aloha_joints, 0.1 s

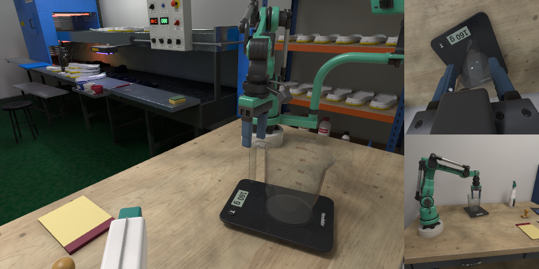R joints -10 16 105 0 90 116, 344 61 164, 0 0 -100, -96 28 0, 46. Camera 847 190 396, -82 -41 -40, -44 90 -3
[-0.175, 0.283, 1.837, 0.001, 1.569, 2.032, 0.60]

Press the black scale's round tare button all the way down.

[-0.145, 0.417, 1.693, 0.001, 1.569, 2.002, 0.60]
